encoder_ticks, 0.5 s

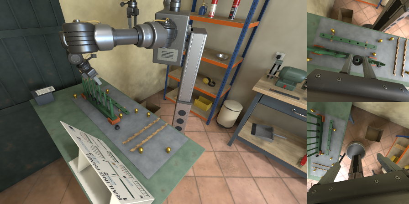R joints 156 17 -125 129 -41 42 -159, 361 -138 506, 0 0 -100, 0 -100 0, 110. L joints 97 54 -109 104 -67 26 20, 445 310 252, -24 -38 -89, -85 52 0, 29. Torso joints 905. Base. Camera -37 1026 710, 14 -79 -60, -98 -21 6
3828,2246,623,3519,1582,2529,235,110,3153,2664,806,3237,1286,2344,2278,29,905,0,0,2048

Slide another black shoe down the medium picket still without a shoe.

3828,2246,623,3519,1582,2529,235,110,3134,2661,803,3227,1298,2332,2269,0,905,0,0,2048
